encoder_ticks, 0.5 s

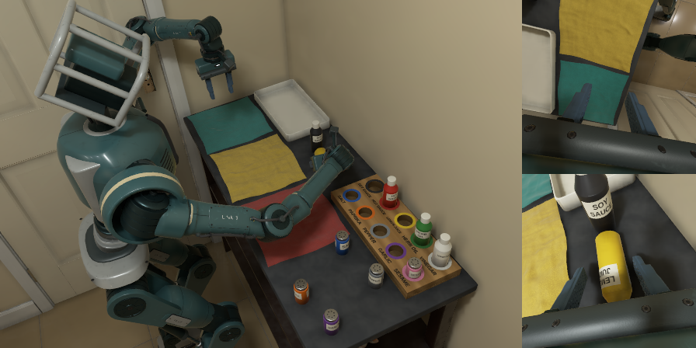R joints 58 9 -54 50 -94 62 -59, 609 27 830, 12 72 -69, 98 -18 -1, 68. L joints 107 61 -86 119 -74 101 -29, 373 246 1056, 1 -1 -100, -100 -1 -1, 50. Torso joints 370. Base. Camera 89 -1001 1897, 21 69 -69, 92 -38 -11
2706,2149,1436,2611,980,2750,1373,68,3269,2746,1066,3407,1210,3203,1712,50,370,0,0,2048

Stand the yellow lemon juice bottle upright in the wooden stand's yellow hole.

2698,2136,1436,2580,985,2738,1344,64,3268,2746,1066,3406,1210,3202,1712,50,370,0,0,2048
